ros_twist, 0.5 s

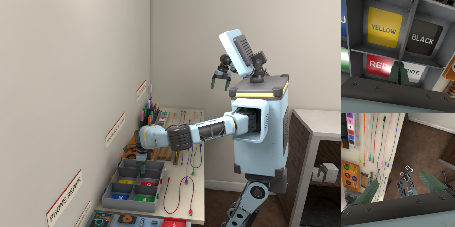R 346 -432 341, 9 15 -98, -63 -76 -17, 110. L 475 391 61, 0 0 -100, 35 -94 0, 3. Base. Camera -210 1465 872, 42 -84 -35, -89 -45 3

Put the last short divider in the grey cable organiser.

right_twist: {linear: {x: 0.000, y: 0.000, z: 0.000}, angular: {x: 0.00, y: 0.00, z: 0.00}}
right_gripper: {position: 0.110}
left_twist: {linear: {x: 0.000, y: 0.001, z: -0.023}, angular: {x: 0.00, y: 0.00, z: 0.00}}
left_gripper: {position: 0.000}
cmd_vel: {linear: {x: 0.000, y: 0.000}, angular: {z: 0.000}}
